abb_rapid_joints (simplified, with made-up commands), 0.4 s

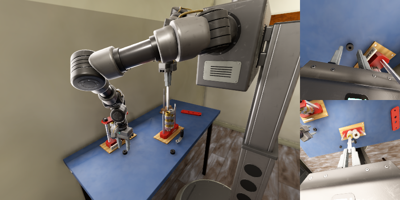R joints 112 -11 -101 114 -67 13 37, 342 59 347, 0 1 -100, -1 -100 -1, 12. L joints 75 43 -123 96 -48 -15 66, 437 349 46, 0 0 -100, 97 26 0, 44. Torso joints 853. Base. Camera -82 706 553, 61 -70 -37, -76 -64 -5
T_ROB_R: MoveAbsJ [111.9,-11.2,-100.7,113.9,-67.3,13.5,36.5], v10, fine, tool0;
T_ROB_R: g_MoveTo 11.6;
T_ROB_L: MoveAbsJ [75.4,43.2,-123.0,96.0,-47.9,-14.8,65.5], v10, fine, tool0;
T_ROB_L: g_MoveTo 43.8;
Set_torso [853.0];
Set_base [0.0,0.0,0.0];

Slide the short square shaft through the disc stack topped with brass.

T_ROB_R: MoveAbsJ [110.7,-11.5,-101.7,113.8,-67.1,12.1,36.4], v30, fine, tool0;
T_ROB_R: g_MoveTo 0.0;
Set_base [-0.1,0.0,0.0];
